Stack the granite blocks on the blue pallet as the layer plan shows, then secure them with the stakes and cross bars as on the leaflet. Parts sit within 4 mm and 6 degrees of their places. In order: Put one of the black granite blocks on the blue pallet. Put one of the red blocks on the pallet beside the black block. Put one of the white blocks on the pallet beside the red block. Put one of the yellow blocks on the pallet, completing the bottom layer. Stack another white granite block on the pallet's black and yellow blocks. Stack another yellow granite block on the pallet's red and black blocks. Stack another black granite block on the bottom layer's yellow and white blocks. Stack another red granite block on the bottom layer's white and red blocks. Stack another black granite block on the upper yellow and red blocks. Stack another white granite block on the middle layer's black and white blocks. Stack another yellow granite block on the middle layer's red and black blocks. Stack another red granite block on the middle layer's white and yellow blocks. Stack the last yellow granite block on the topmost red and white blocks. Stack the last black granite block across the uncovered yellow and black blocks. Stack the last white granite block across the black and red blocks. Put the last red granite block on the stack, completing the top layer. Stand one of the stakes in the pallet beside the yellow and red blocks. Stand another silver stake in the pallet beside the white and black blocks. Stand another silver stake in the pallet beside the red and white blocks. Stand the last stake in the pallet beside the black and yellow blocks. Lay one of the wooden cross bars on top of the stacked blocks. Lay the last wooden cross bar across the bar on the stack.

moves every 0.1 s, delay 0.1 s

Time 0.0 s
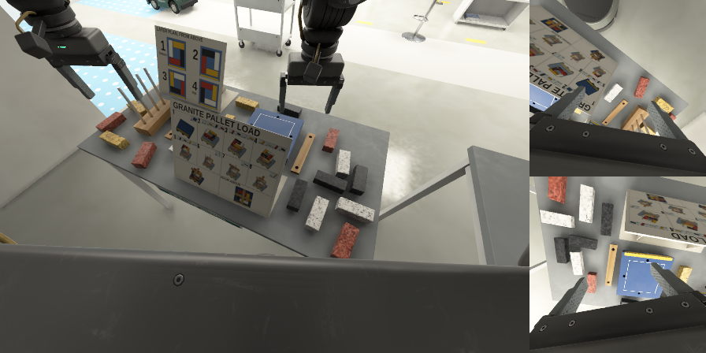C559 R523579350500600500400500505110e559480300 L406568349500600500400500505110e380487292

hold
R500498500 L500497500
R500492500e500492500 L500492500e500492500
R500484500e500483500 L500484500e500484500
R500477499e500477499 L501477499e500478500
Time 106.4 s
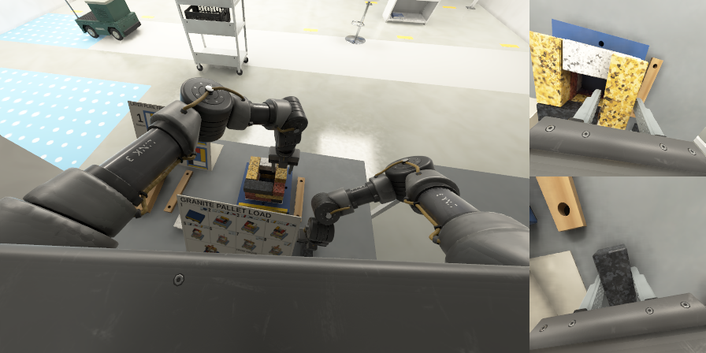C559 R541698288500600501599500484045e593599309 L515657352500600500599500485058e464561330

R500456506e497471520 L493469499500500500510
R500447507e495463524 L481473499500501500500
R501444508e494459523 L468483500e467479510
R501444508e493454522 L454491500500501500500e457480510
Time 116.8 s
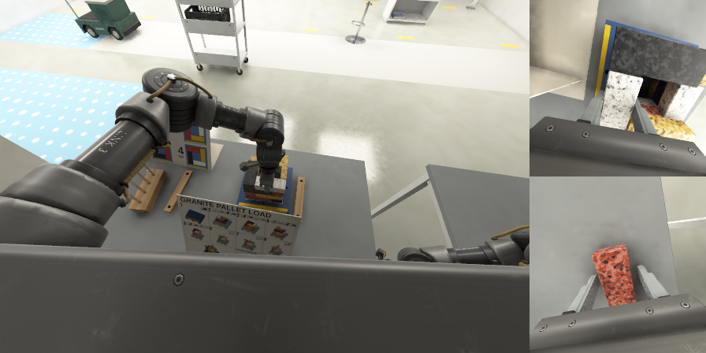C559 R584699254500600500594500467068e641593261 L500658336500600500516500599045e447561335

R500499499500500500460
R500500500500500500460
hold
R499500500500500500460
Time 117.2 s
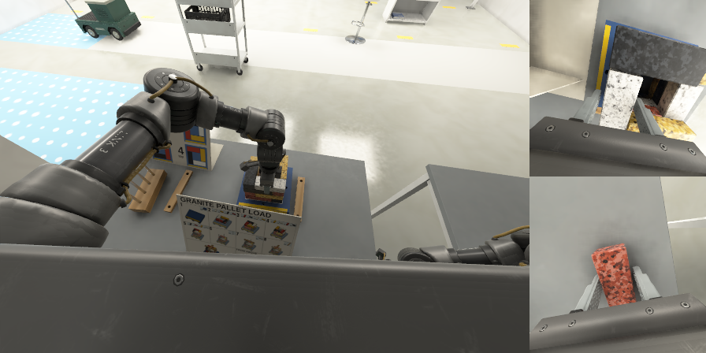C559 R584699254500600500594500467045e641593261 L500658336499600500516500599058e447560335

R500500500500500500490
R499499500500500500490
R499493502500501500490 L499493500
R497484505500502500500 L498486500
R493473513500504500500 L493477500
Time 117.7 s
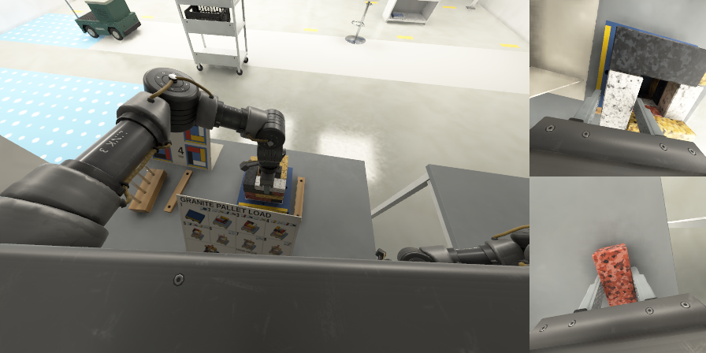C559 R583697254500600500594500466045e641592261 L500656336499600500516500599058e446559335

R487463523500507500500e493488533 L485472500500500499476
R481460533500510500500e482489553 L469474501e468477504
R478462539499512499500 L454480503500499500500
R476466543499513499500 L446488504
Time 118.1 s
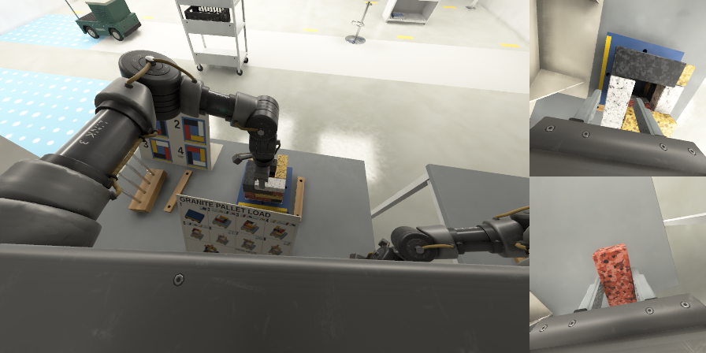C559 R577683265499600501589501455045e635587280 L491646337500600501516499599049e433550337

R475470545500514499500 L444494503499499500500
R472471544500514499500 L443496502499499500500
R471472542500514499500 L445497501500499500500
R470471542500514499500 L444497502e447492487
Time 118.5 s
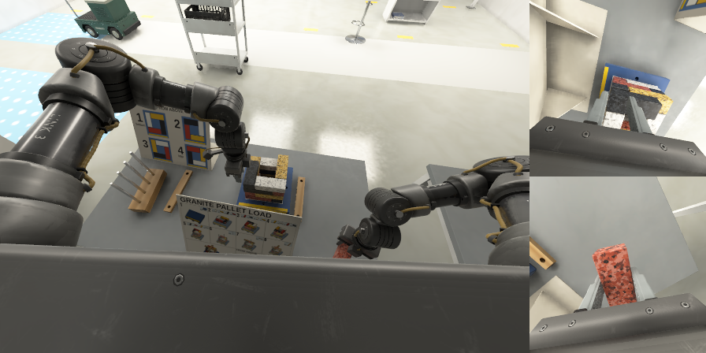C559 R567670283500600500579500438045e620578303 L468643338500600500514500599034e410547334

R469472542500514500500e465467537 L444498502500499500500e450492485
R467472542500514500500e463459536 L444498503e450493480
R467472540500514500500e464462530 L444498502500499500500
R467471539500514500500e468467522 L444497503
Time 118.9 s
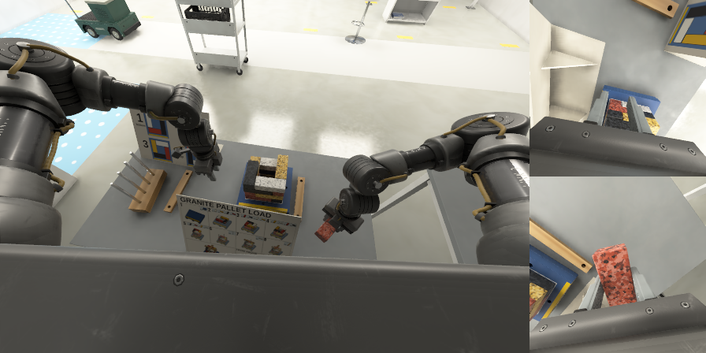C559 R554659301501600500564500423045e605564318 L444642339500600501513499599034e389545327

R467471538500514500500e471472517 L443497502500499501500
R466471539501514501500e471473514 L444497502
R466473538501514501500e468468514 L445497502500498500500
R465477539500515501500e464467512 L444498502
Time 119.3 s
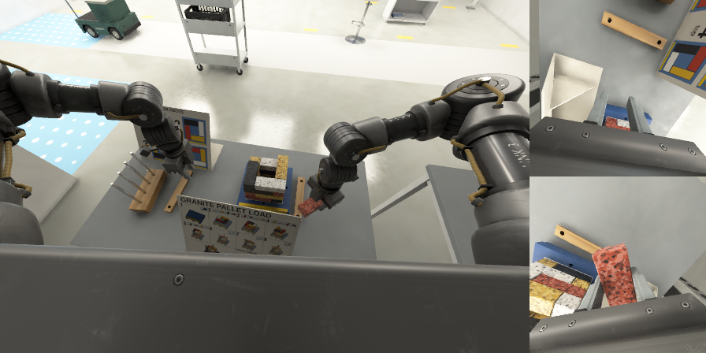C559 R540649317500600500547500412045e592552325 L420642341500600500511500599034e371544315

R463482541500515500500 L443498502
R462488542501515500500 L443498503500499501500
R462495542501515500500 L444499503
R463499542500515501500 L446500502500499500500
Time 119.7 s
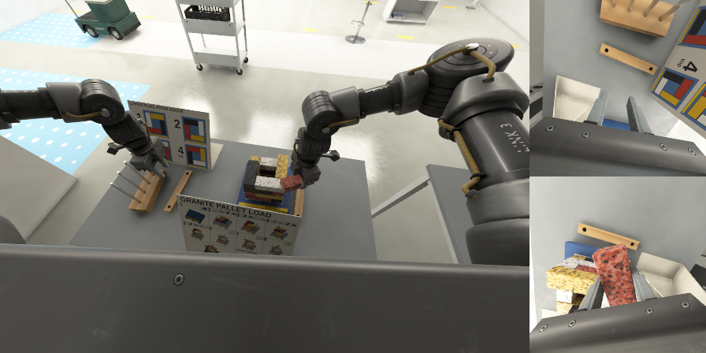C559 R525642335501600500526500403045e576546329 L396640342500600501510500600034e358543302

R463499543500516501500 L445500502500499500500e482499476
R462499543501516500500 L445500502e487497481
R463500543501516500500 L445500503500499501500
R466505540501515500500 L447501502
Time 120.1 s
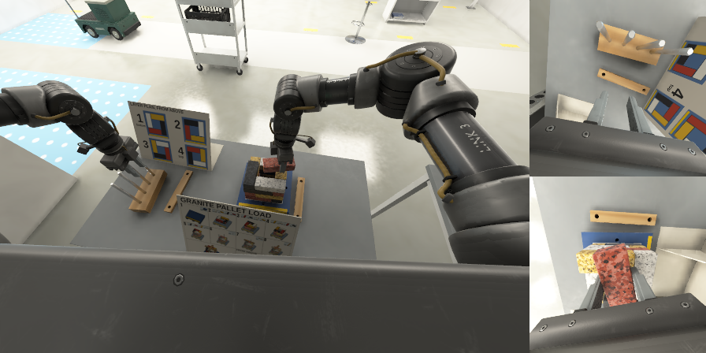C559 R509643353501600499503499400045e556550330 L373641344500600500509500600034e351544293

R471507536501513500500 L453501502500499500500
R479507527501509500500 L465500501
R488505517501505501500 L479499501501499501500
R496502508 L491498500
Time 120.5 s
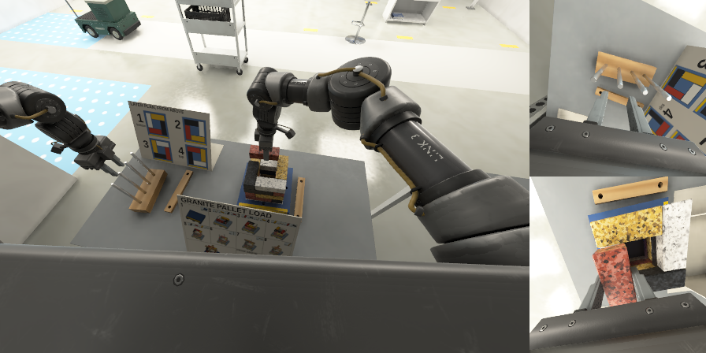C559 R498646367501600499486499401045e538555327 L355642345500600500507500600034e350545290

R501500502501501500500
hold
hold
hold
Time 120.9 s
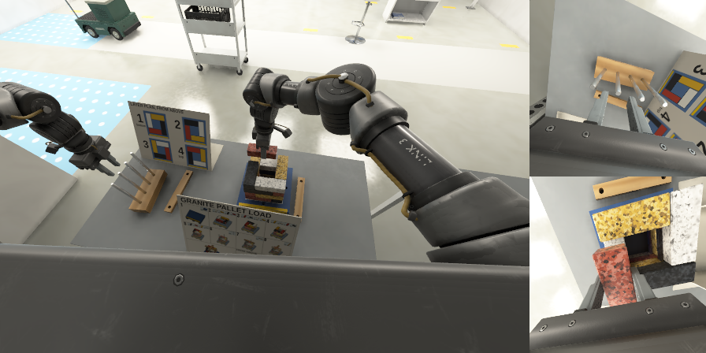C559 R497646368500600500484500401045e536555327 L353641345499600501507499600034e349545290

hold
R500499499
R500499499
hold
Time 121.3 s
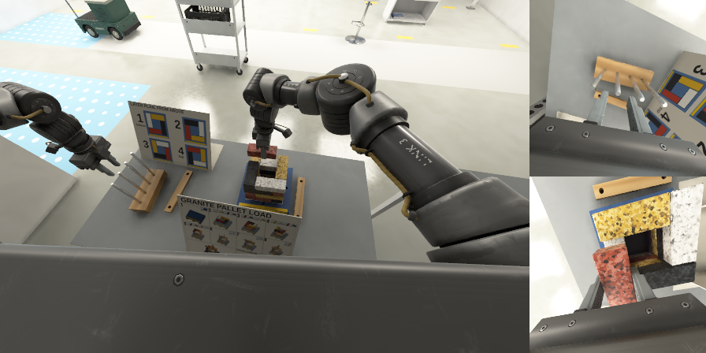C559 R497647368500600500484500401045e536555326 L354642345499600501507499600034e350545290

hold
R500498500 L500500499
hold
R500503500 L500504499
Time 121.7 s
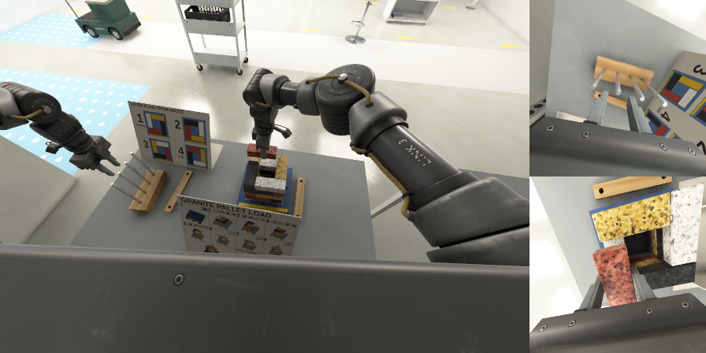C559 R497647368500600500484500401045e536556326 L353642345499600501507499600034e349545290

R501512500 L500510500499500499500
R501519500 L500516500
R500522500e497509497 L500520500e502514504
R500518499e497513498 L500520500
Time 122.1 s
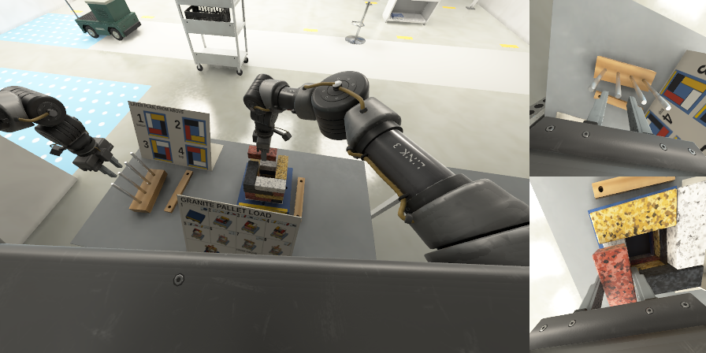C559 R497653368500600500484500401045e534560325 L353647345500600500507500600034e350549292

R502512497e501512499 L499519499
R503506496e503507501 L500515500
R503504496e503504502 L501512499
R502501498e502500502 L501506499
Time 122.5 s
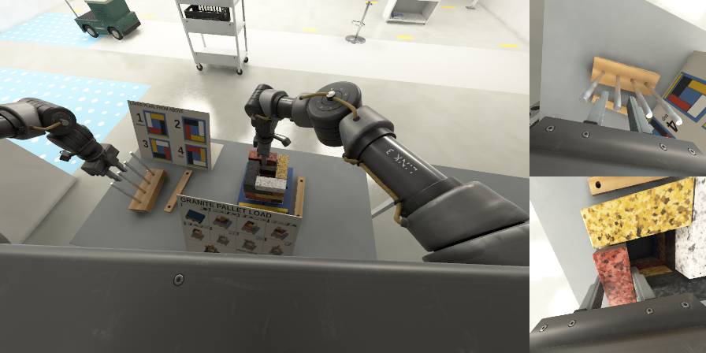C559 R498658367501600500484500401045e535563325 L353654345500600499507500600034e352551294

Re501499501
hold
hold
R500500499500500500513 L500500499500500500466
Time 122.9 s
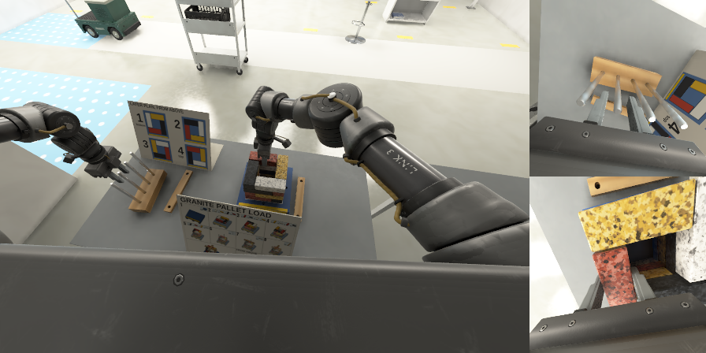C559 R498659367500600500484500401045e535564325 L353655345500600500507500600034e352552294

hold
hold
hold
hold
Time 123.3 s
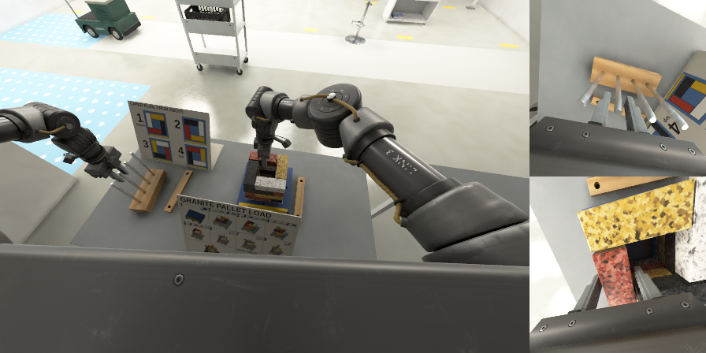C559 R498659367500600500484500401058e534564325 L353655345500600500507500600012e352552294

hold
R501496500 L500496500
R501490500 L500489500
R501481499500499500500 L501477500
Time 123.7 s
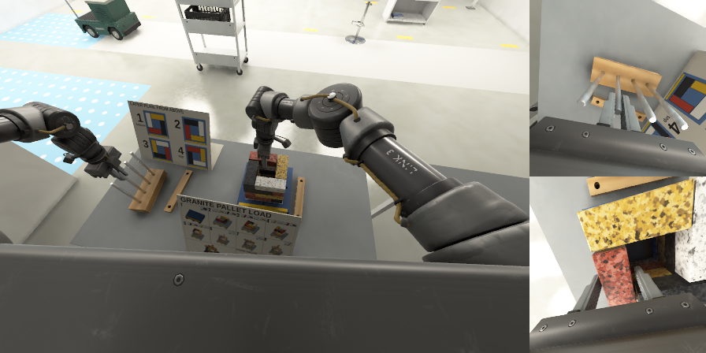C559 R498658367501600500484500401058e536562326 L353654345500600500507500600011e351551293

R503472496500497500500 L501464500
R509471489500493500492 L506460500
R516477481500487500500 L514468500
R522485475500483500500e540479508 L527478502
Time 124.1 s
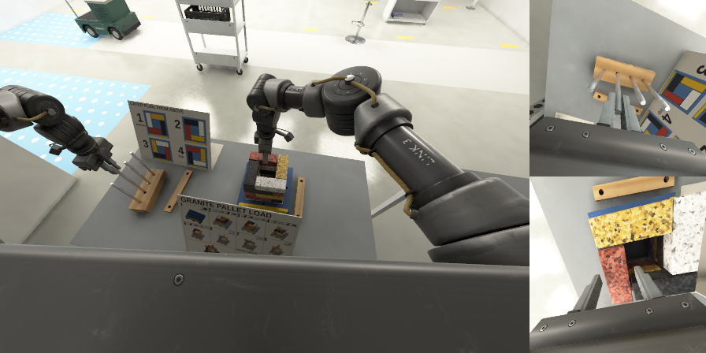C559 R500647364501600500492500400058e546553329 L355641345500600500507500600011e350545290

R524492473499481501500 L541487504500501500500
R524497472499481500500 L551493505500502500500
R523500473499481500500 L556495505
R523501472499481500500 L557496505
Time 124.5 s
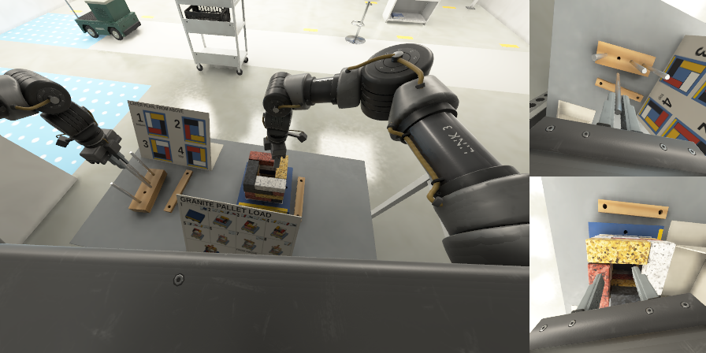C559 R510644353500600501519501402050e561548330 L372635347500600500508500600011e353543296

R523500472499481500500 L557496505500501500500e521495527
R523500472500481500500 L558496505500502500500e525494530
R523500473500481500500 L558496505
R523500472499481500500 L558497505500501499500
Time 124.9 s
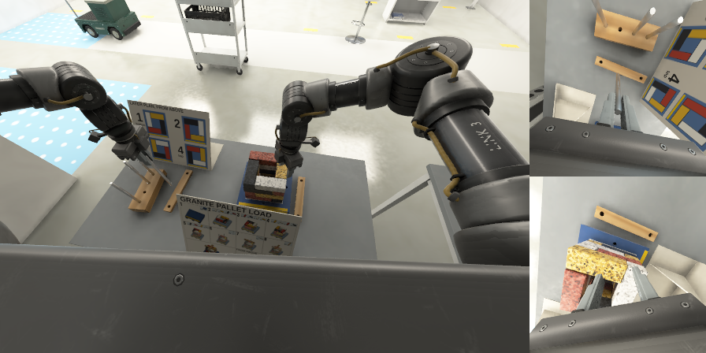C559 R519644341500600501546501411050e573546329 L397634349499600500510500599011e363541307

R523500472499481500500 L556499505
R523502473500481500500e521495496 L557500505500501499500e538494531
R522507473500482500500 L557500505500502500500e542489531
R521517474499482500500 L558500505e544493529
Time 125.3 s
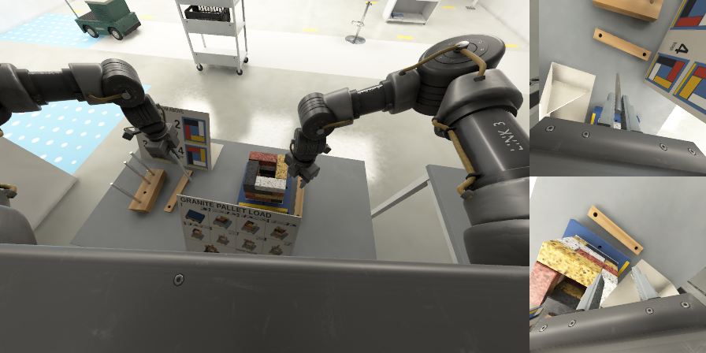C559 R529645329500600501569501427050e582544328 L421634351500600500511500599011e378539320

R522531475499482500500 L557502505500501500500e544500526
R521540475500483500500 L557504506500501500500e545505524
R520543475500483500500 L556504506500501499500e547504521
R520544474500483500500 L556504505500501499500
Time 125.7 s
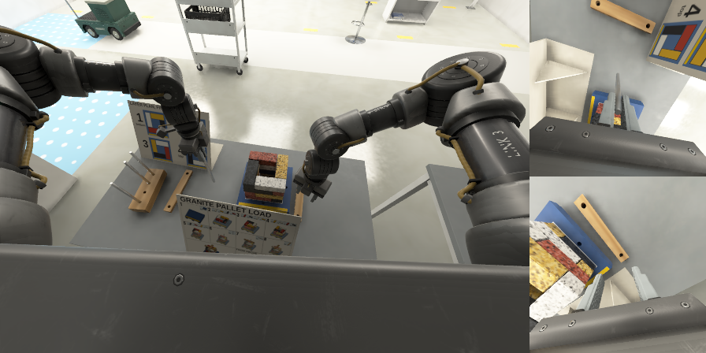C559 R537658319500600500585500447050e588556326 L445635353500600500513500599011e398540330

R521544474500483500500e518542488 L554504504500501500500
R520542475500483500500e521544484 L549504504500501500500
R519539478500485500500e520541482 L542503504
R515530483501488500500e518533483 L531503503501501500500
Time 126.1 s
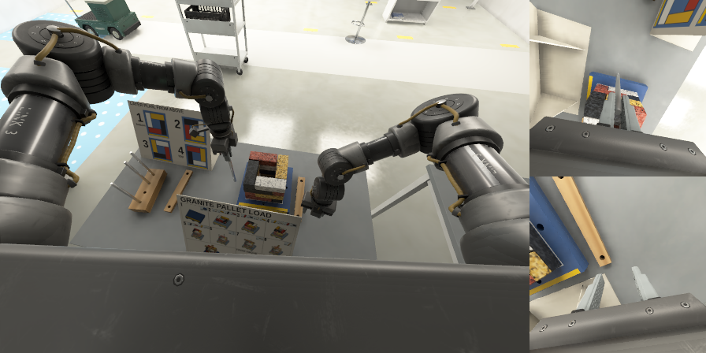C559 R545677308500600500595500470050e596574320 L467637355500600499515501599011e417543336

R509519488501492500500e513522487 L521502502
R504510493500496500500e508512492 L512501501
Re505505496 L505500500
hold
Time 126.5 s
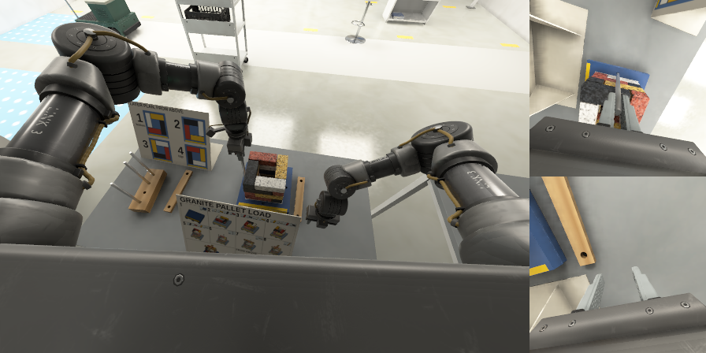C559 R549684304500600500598500480050e600580316 L475637355500600500515500599011e423543336

R500500500
hold
L499502500
L499507500499500499500
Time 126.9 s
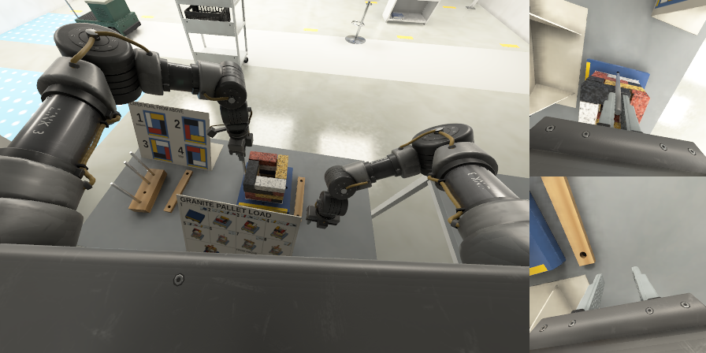C559 R549684304500600500598500480050e600581316 L475638355500600500515500599011e423543336

L498510500
L499510501
L500511500
L500512500
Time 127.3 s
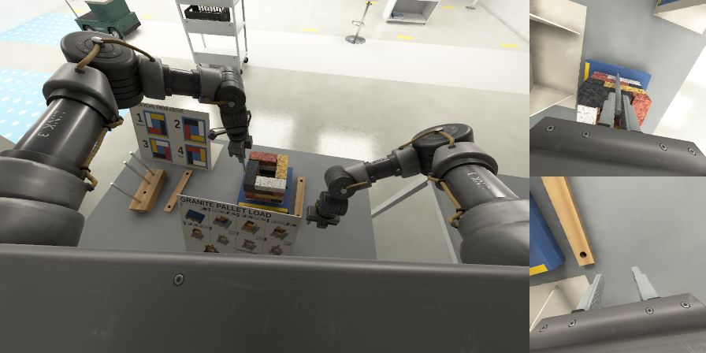C559 R549684304500600500598500480050e600580316 L475642355501600499515501599011e424547336

L500512500
L500512499
L500510499
L500507500
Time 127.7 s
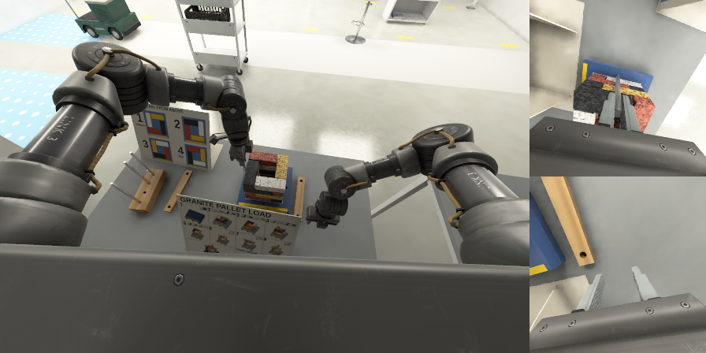C559 R549684304500600500598500480050e600580316 L475647355501600499515500599011e424551336

L500504500
hold
hold
hold
L500500500500500500519
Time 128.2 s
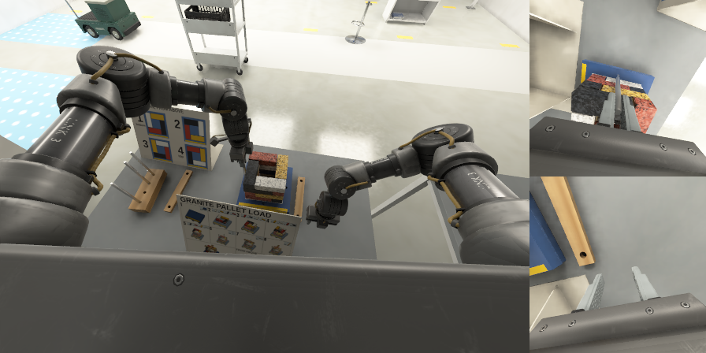C559 R549684304500600500598500480050e600580316 L475649355501600499515501599011e424551336

hold
hold
hold
hold
hold
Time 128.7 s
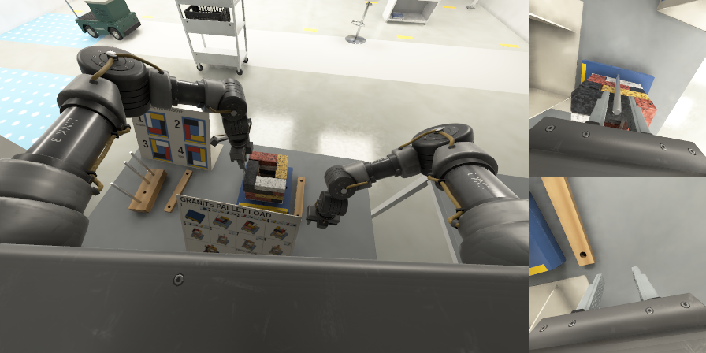C559 R549684304500600500598500480050e600580316 L475649355501600499515501599030e424551336

L500496499
L500489499
L498481500500501500500
L494474501
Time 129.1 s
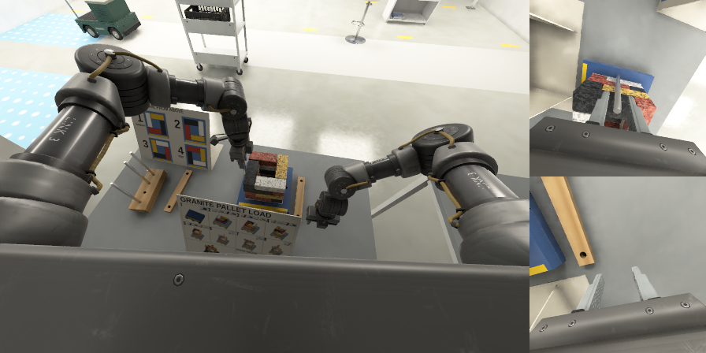C559 R549684304500600500598500480050e600580316 L475646355501600499516501599030e423549336

L484476502500503500504
L469484503500505500500
L456492505500507500500e465488493
L447495506500508500500e459488490
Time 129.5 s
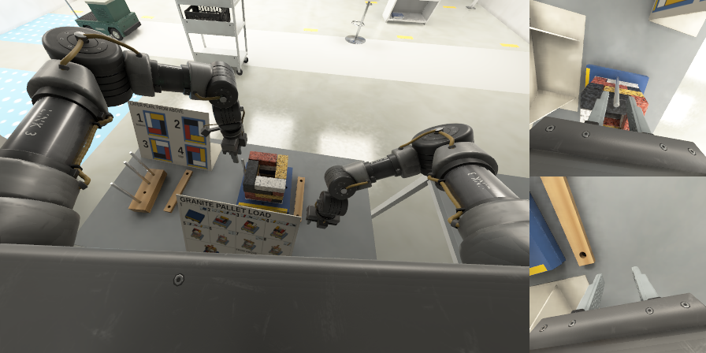C559 R549684304500600500598500480050e600580316 L466637356501600500521500598034e412542335

L444496506500509500500
L444497506501510500500
L444497506501510501500
L444498506500509501500
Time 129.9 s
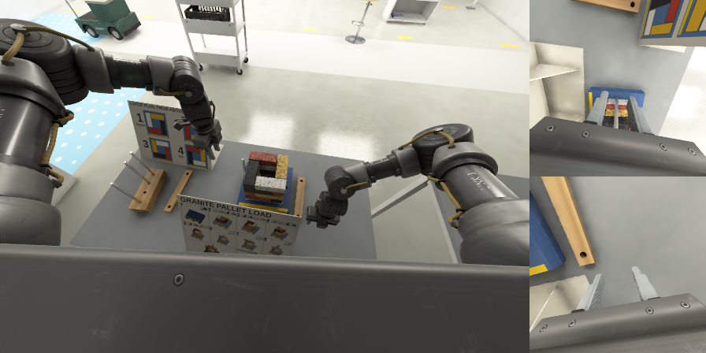C559 R549684304500600500598500480050e600581316 L443636359501600500534499594034e394540329

L444498506500509500500
L443500506500509500500e469494482
L443501506500509501500
L444501506500510501500
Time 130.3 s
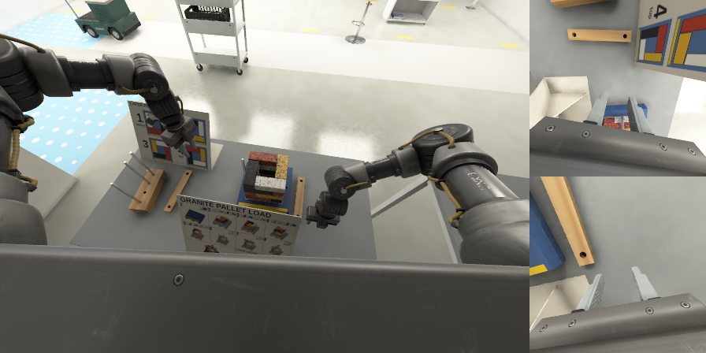C559 R549684304500600500598500480050e600580316 L419635362500600500547500588034e381537321

L445502506500510500500
L445502507500509500500
L444503507500509500500e481507486
L444504506500509500500e483509487
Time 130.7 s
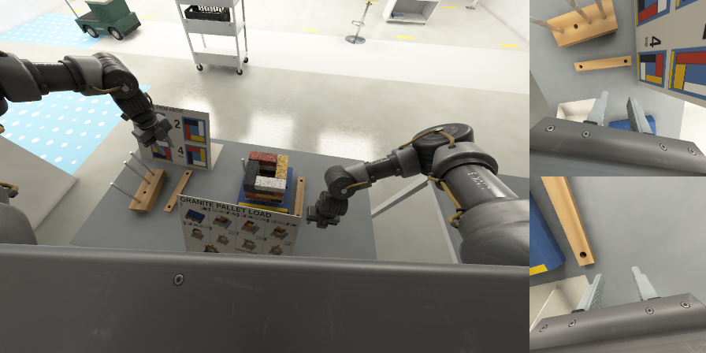C559 R549684304500600500598500480050e600580316 L395636365500600500559500581034e371539315

L445506505501509501500e486513489
L446506506501510501500
L446505507500509500500
L450506506500509500500e500512502
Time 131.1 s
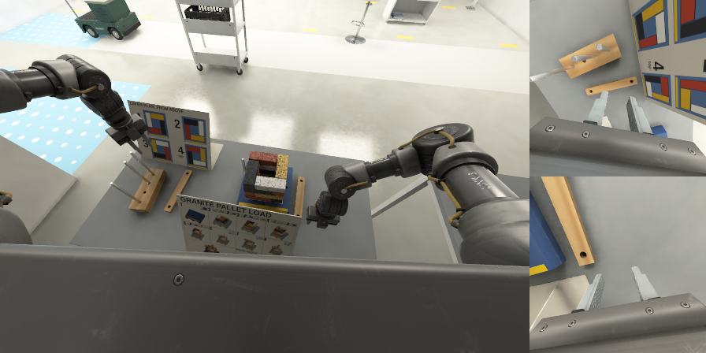C559 R549684304500600500598500480050e600580316 L372638368500600500569499572034e368543312

L460505505500507501500e503513504
L472504503500505501500
L485502502
hold
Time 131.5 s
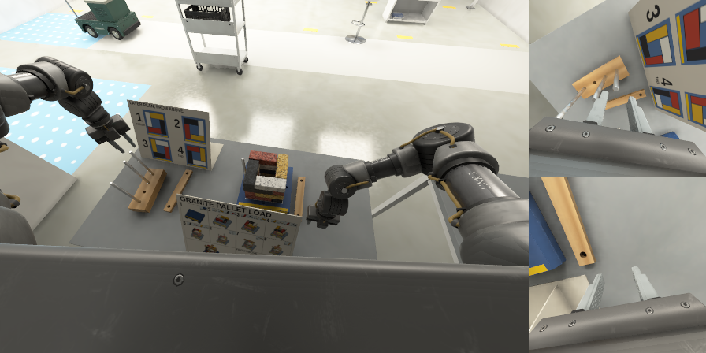C559 R549683304500600500598500480050e600580316 L357639370501600500575500566034e369547314

hold
hold
hold
L500510500
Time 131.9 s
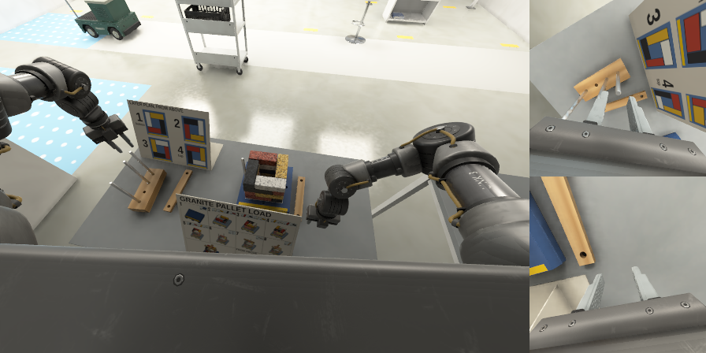C559 R549683304500600500598500480050e600580316 L356640370500600500575500566034e369547314

L501520500e502518503
L501527500
L500528500
L500522500
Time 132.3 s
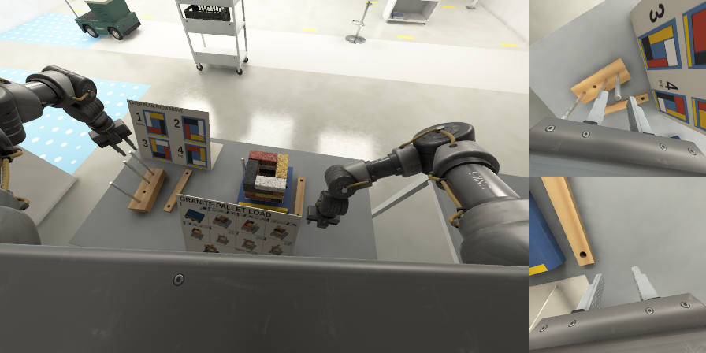C559 R549683304500600500598500480050e600580316 L356648370500600500575500566034e371555315

L500515500
hold
hold
L500500500
